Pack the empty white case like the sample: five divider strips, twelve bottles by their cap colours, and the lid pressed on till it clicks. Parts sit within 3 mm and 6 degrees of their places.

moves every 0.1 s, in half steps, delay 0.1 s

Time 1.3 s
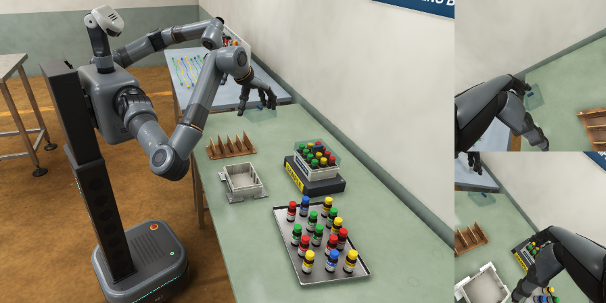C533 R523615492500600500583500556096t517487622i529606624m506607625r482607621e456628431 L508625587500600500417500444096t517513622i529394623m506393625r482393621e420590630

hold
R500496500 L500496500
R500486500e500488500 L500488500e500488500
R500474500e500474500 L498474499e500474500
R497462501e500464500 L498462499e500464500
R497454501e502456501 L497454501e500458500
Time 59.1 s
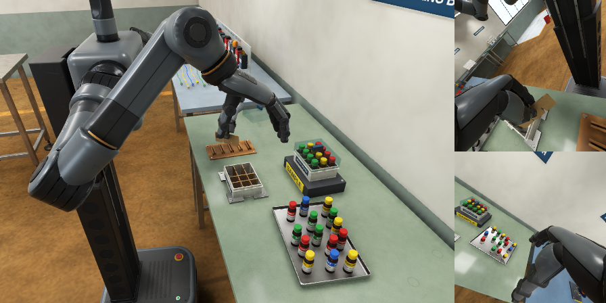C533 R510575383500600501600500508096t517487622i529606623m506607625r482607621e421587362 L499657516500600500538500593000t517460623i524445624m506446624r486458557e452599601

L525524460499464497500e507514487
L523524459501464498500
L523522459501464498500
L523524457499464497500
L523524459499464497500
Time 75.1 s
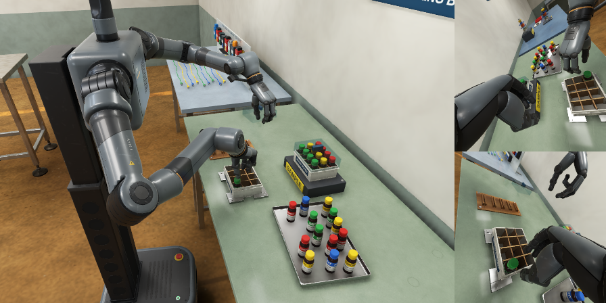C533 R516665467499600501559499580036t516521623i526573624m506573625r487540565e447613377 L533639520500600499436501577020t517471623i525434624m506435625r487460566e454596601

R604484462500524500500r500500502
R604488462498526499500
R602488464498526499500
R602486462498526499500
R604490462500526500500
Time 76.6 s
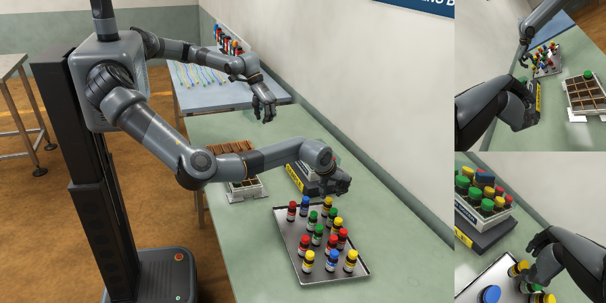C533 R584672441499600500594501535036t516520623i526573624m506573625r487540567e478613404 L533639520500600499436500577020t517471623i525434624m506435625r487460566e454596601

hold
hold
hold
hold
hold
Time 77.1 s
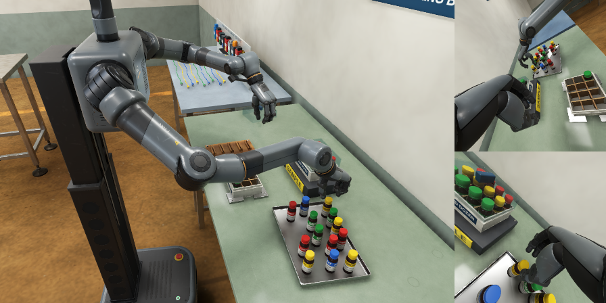C533 R584672441500600500594500535036t516520623i526573624m506573625r487540567e477613404 L533639520500600499436501577020t517471623i525434624m506435625r487460566e454596601

R501508496t501503500i500498500m500497500
R504516495t501505500i500496500m500495500
R503520499m500495500
R500522500t500504500i500496500m500495500
R500520500t500503500i500496500m500495500
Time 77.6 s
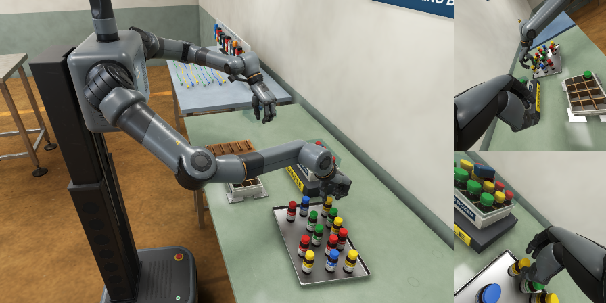C533 R584676440500600500594500535026t517525623i526569624m506568625r487540567e478614405 L533639520500600499436501577020t517471623i525434624m506435625r487460566e454596601

R500516500t500503500i500496500m500495500
R500510500t500503500i500496500m500495500
R500506500t500503500i500496500m500495500
R500504500t500501500i500496500m500495500
Rt500503499i500499500m500499499
Rt501509498i500498499m500497498r500500498
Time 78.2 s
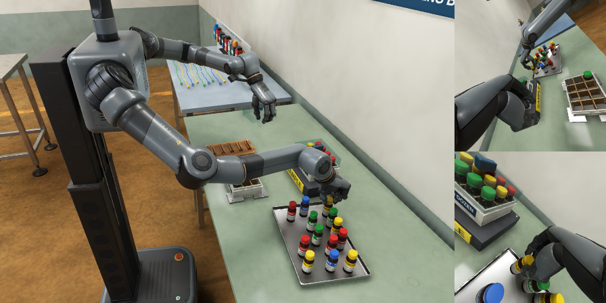C533 R584678440500600500594500535018t517528624i525564625m506561625r487540567e478614407 L533639520500600499436501577020t517471623i525434624m506435625r487460566e454596601

Rt501516496i500495498m500495497r500500497
Rt501515496m500494497r500500497
Rt501515496i499493498m500493497r500500497
Rr500500497
Rr500500497
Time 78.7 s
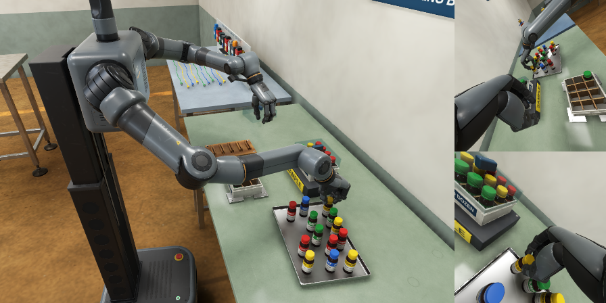C533 R584678440500600500594500535015t517530623i525564624m506561624r487540563e478614407 L533639520500600499436501577020t517471623i525434624m506435625r487460566e454596601

Rr500500497
R500496500
R500472500r500501497
R498444499
R489416502500498500500e496476463
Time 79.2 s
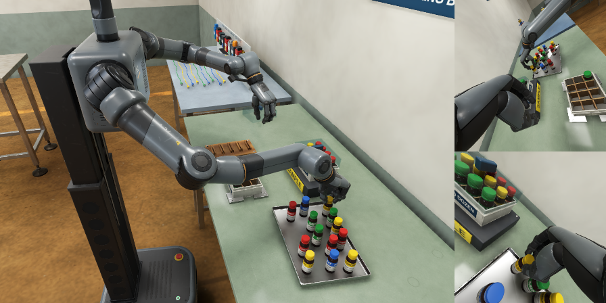C533 R584675440500600500594500535015t517530623i525564624m506561624r487541558e477613404 L533639520500600499436500577020t517471623i525434624m506435625r487460566e454596601

R473404510500494500500r500501499e493472455
R447418524500486500500
R420444535499478502500
R404464543499474502500
R399472545500472500500
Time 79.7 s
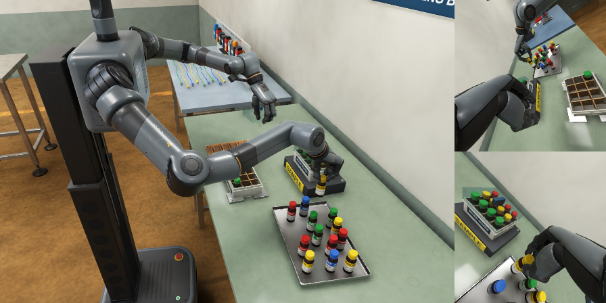C533 R571655446500600500589500546015t517530623i525564624m506561624r487542557e470610391 L533639520500600499436501577020t517471623i525434624m506435625r487460566e454596601

R399478545501472503500
R399478545501472503500
R399484547499472502500
R397494546499472502500
R399510545501472503500
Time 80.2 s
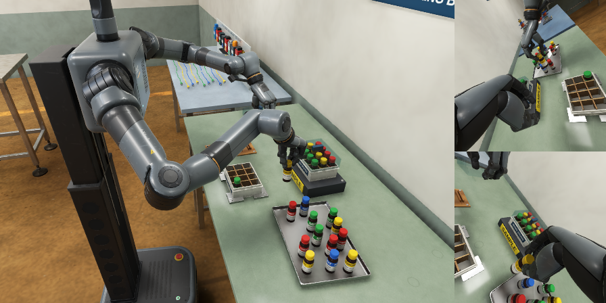C533 R544650459500600499574501567015t517530623i525564624m506561624r487542557e460610383 L533639520500600499436501577020t517471623i525434624m506435625r487460566e454596601

R401526546501472503500
R406540545501474503500
R414546540499476502500
R437546529499482502500
R464538519502490501500
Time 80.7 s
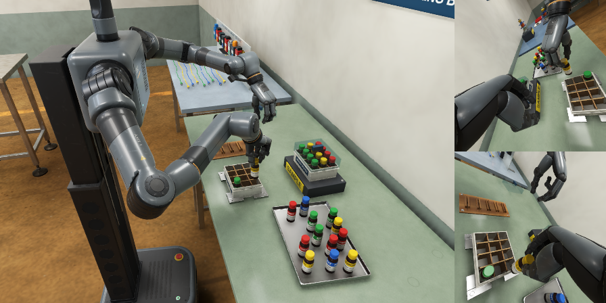C533 R520659471499600499556501583015t517530623i525564624m506561624r487542557e453614381 L533639520500600499436501577020t517471623i525434624m506435625r487460566e454596601

R484524509502494501500
hold
hold
hold
hold
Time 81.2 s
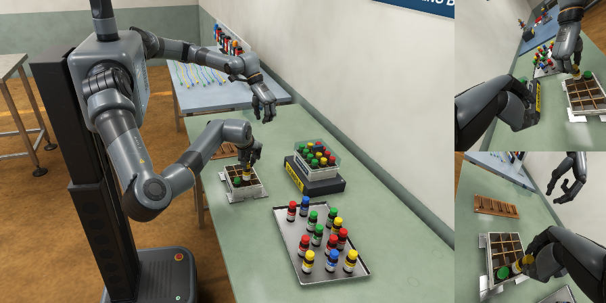C533 R517663473499600500553501585015t517530623i525564624m506561624r487542557e452615381 L533639520500600499436501577020t517471623i525434624m506435625r487460566e454596601

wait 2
R499514497
R499528496501500503500
R499544496
R501552498
R500552500
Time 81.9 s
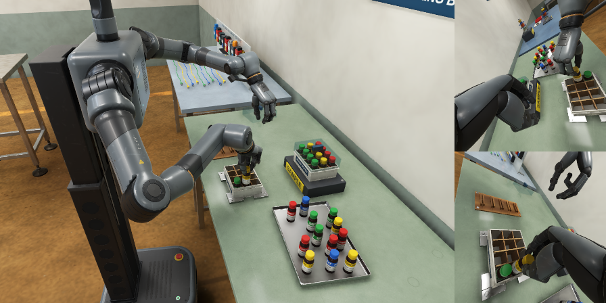C533 R516669472498600500553501585015t517530623i525564624m506561624r487542557e451617382 L533639520500600499436501577020t517471623i525434624m506435625r487460566e454596601

R499542502
R500524500
R500508500
hold
hold
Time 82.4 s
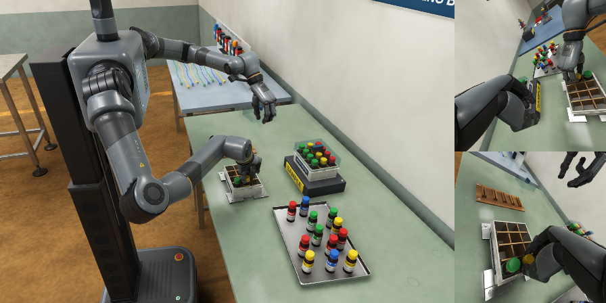C533 R516678472498600500553501585015t517530623i525564624m506561624r487542557e449620383 L533639520500600499436501577020t517471623i525434624m506435625r487460566e454596601

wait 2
R500500500t501507498i500496499m500497499
R500502500t500499500i500499500m500499500
Ri500501500m500501500
R500502500t500499500i500502500m500502500
R500500500t500499500i500503500m500503500
R498496499t500498500i500503500m500503500
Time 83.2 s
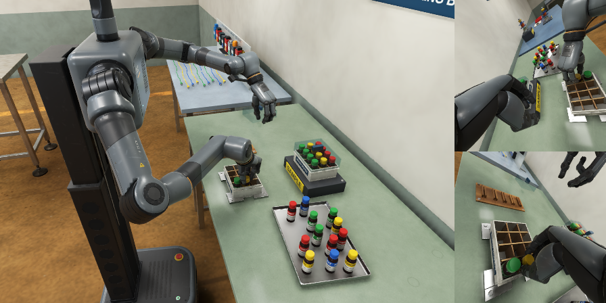C533 R516678472498600500553501585019t517528623i525565624m506563625r487542557e449620384 L533639520500600499436501577020t517471623i525434624m506435625r487460566e454596601

R498478499t500492500i501508500m500510500r500499504
R501462498t500493500i501506500r500498506
R507450492r500498506
R518448479500498500500r500500505
R542468460500496500500r500500504
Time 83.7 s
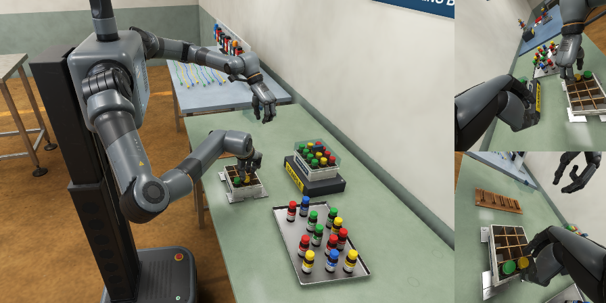C533 R517671471498600500553501585035t517521623i526573624m506573625r487540562e450617382 L533639520500600499436501577020t517471623i525434624m506435625r487460566e454596601

R561494441501494498500
R571510432500492500500
R573512432500492500500
R572512434501492498500
R570512433499492497500
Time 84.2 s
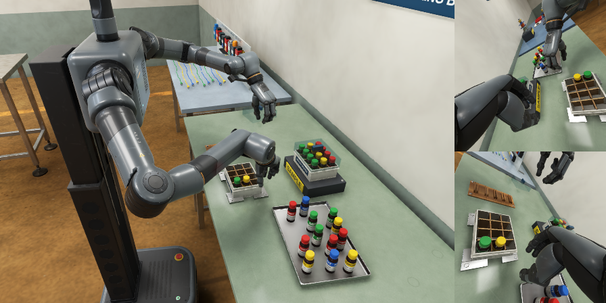C533 R534669454498600500548500588036t517520623i526573624m506573625r487540566e456608379 L533639520500600499436501577020t517471623i525434624m506435625r487460566e454596601

R570514433499492497500
R566514438500492500500
R554510449500494500500
R539506463
R519502481499498497500
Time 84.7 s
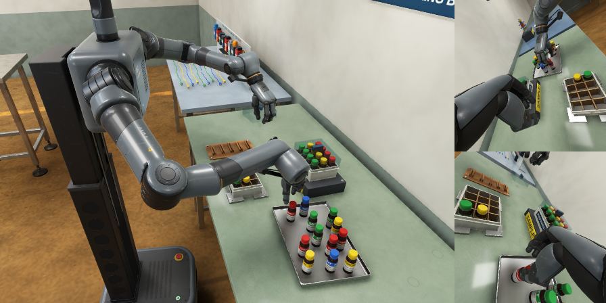C533 R551672438499600500542500591036t517520623i526573624m506573625r487540566e464607383 L533639520500600499436500577020t517471623i525434624m506435625r487460566e454596601

hold
R498500499
hold
hold
hold
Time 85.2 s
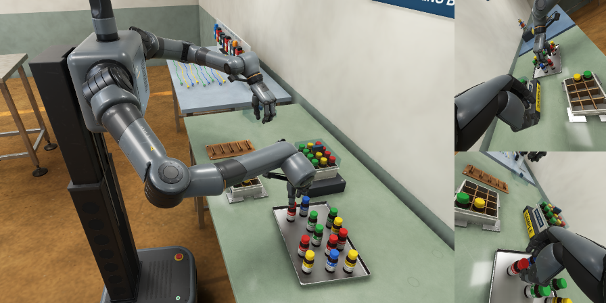C533 R552672436500600500542500591036t517520623i526573624m506573625r487540566e464607383 L533639520500600499436501577020t517471623i525434624m506435625r487460566e454596601

hold
hold
R499506502t500505500i500496500m500495500
R501514503
R501518503i500496500m500495500
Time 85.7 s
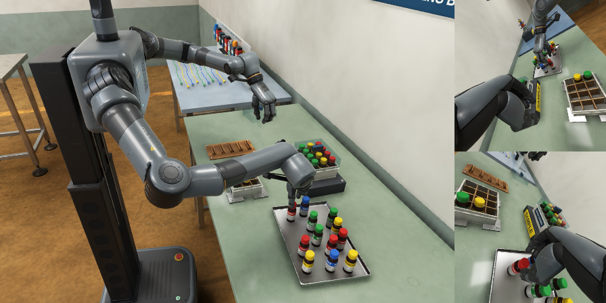C533 R552673436500600500542500591032t517523623i526571624m506571625r487540566e464607383 L533639520500600499436501577020t517471623i525434624m506435625r487460566e454596601

R499518502t500504500i500496500m500495500
R499516502i500496500m500495500
R500514500t500504500i500496500m500495500
R500510500t500504500i500496500m500495500
R500506500t500504500i500496500m500495500
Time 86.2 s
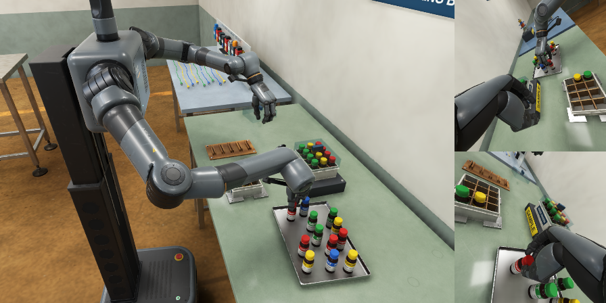C533 R553678436500600500542500591019t517528624i525565625m506563625r487540566e464609385 L533639520500600499436501577020t517471623i525434624m506435625r487460566e454596601

Rt500501500i500499500m500499500
Rt501506498i500498499m500498498r500500499
Rt501513496i500495498m500495497r500500497
Rt501516495i499493498m500493497
Rt501514496r500500497
Rr500500497
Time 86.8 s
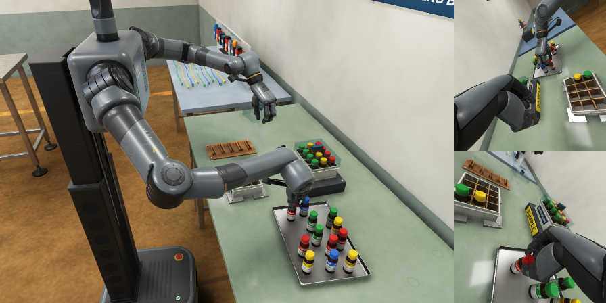C533 R553678436500600500542500591016t517530623i525564624m506562624r487540564e464609385 L533639520500600499436501577020t517471623i525434624m506435625r487460566e454596601

Rr500500497
Rr500500497
hold
R500498500r500501498
R500478500
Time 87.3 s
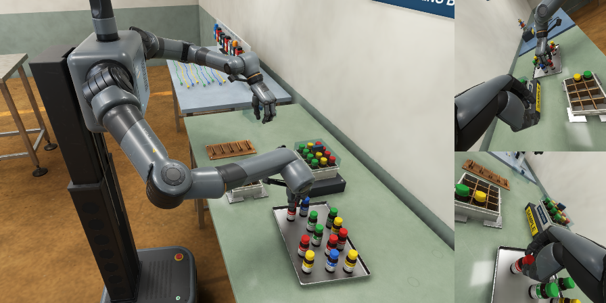C533 R553678436500600500542500591016t517530623i525563624m506561624r487540559e464609385 L533639520500600499436501577020t517471623i525434624m506435625r487460566e454596601

R497452501
R490430509500502500500r500501498
R479422524e494466475
R463432544499506502500
R452450564499508502500
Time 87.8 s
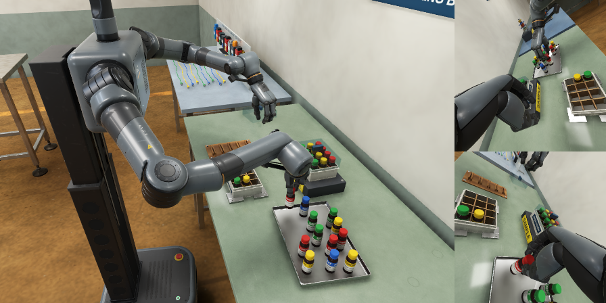C533 R548661442500600500544500590016t517530623i525563624m506561624r487542557e462602379 L533639520500600499436500577020t517471623i525434624m506435625r487460566e454596601

R444464574499508502500
R444470576500508500500
R441480577500508500500
R441494579500510500500
R444514576501510503500
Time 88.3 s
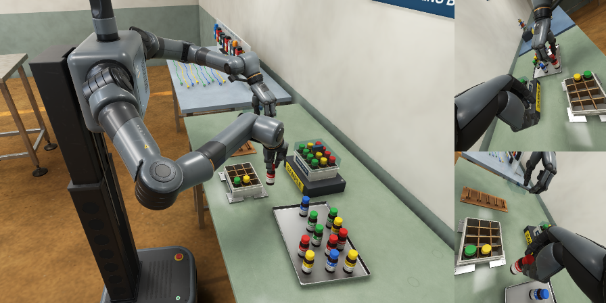C533 R533655463500600499551501586016t517530623i525563624m506561624r487542556e460604379 L533639520500600499436500577020t517471623i525434624m506435625r487460566e454596601

R450528569501508503500
R466534549
R480534527501502498500
R492522510
R497508501
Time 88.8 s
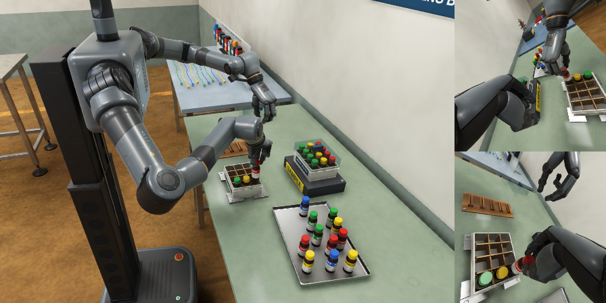C533 R525663475499600499554501584016t517530623i525563624m506561624r487542556e460612383 L533639520500600499436501577020t517471623i525434624m506435625r487460566e454596601

hold
hold
hold
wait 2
R501508496502500501500
R499518496504500499500
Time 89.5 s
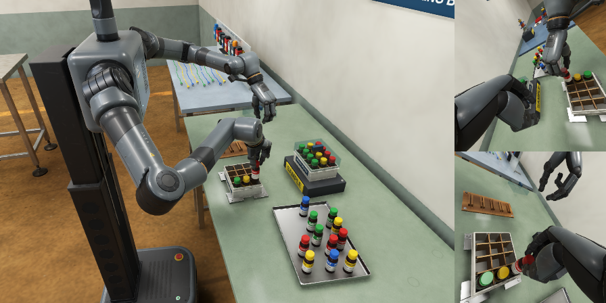C533 R525663475499600500554501584016t517530623i525563624m506561624r487542556e459612384 L533639520500600499436501577020t517471623i525434624m506435625r487460566e454596601

R499526497
R500530500
R502538501
R500548500
R500544500
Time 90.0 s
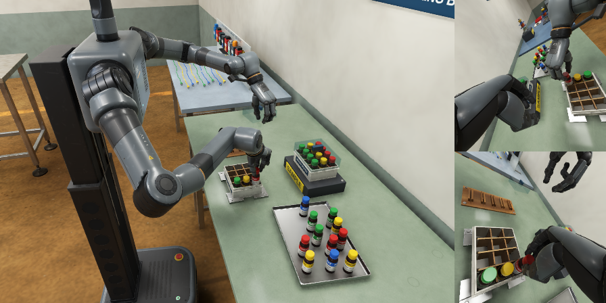C533 R525673474499600501554499584016t517530623i525563624m506561624r487542556e457616385 L533639520500600499436501577020t517471623i525434624m506435625r487460566e454596601

R500532500
R499514502
hold
R500500500
hold
Rt501510497i500494498m500495498r500501500
Rt500504499i500498499m500498499
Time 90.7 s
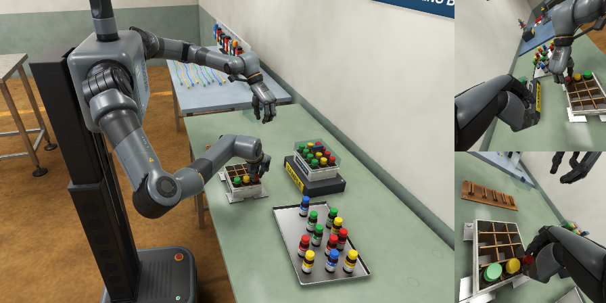C533 R525678474499600501554499584016t517530623i525564624m506561624r487542556e456618386 L533639520500600499436501577020t517471623i525434624m506435625r487460566e454596601

R500502500t500499500i500501500m500501500r500499500
Rt500499500i500502500r500499500
Rt500498500i500502500m500502500
Rt500498500i500502500m500502500
R498496499t500494500i500505500m500508500r500500502
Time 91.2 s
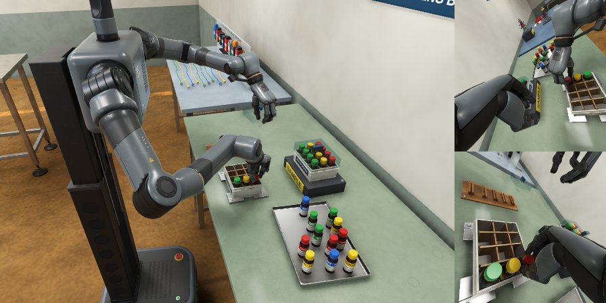C533 R525678474499600501554499584020t517528623i525566624m506563624r487542556e456618386 L533639520500600499436501577020t517471623i525434624m506435625r487460566e454596601

R498478499t500493500i501507500m500509500r500499505
R501460496500502500500r500499505
R511448487500506500500r500499506
R522448474500512500500r500500505
R540468453500522500500r500500504
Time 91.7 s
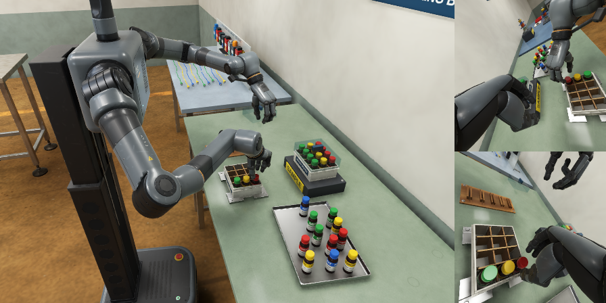C533 R527669472500600501557499582036t516521623i526573624m506573624r487540563e457614383 L533639520500600499436501577020t517471623i525434624m506435625r487460566e454596601

R557492433500530500500
R568506422499534502500
R570510423500536500500
R569512425498536499500
R566510426498534499500
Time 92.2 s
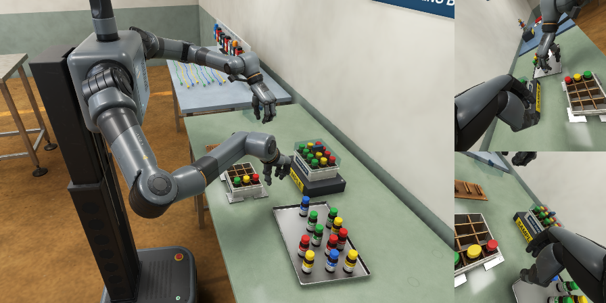C533 R543668453500600501578499562036t516520623i526573624m506573624r487540566e456613381 L533639520500600499436501577020t517471623i525434624m506435625r487460566e454596601

R566508426498534499500
R567510424498534499500
R567510424500534500500
R566510428500534500500
R552510442498528499500
